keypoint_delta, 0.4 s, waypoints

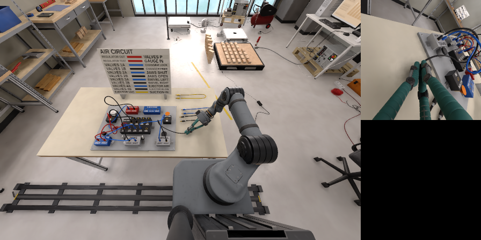R 48 821 419, -74 51 -43, -45 -86 -25, 7. Base. Head 0 57. Camera 841, 0 84 54, 100 0 0

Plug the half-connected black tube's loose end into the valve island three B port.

R500500500508514505492485496 B500500500 E497500
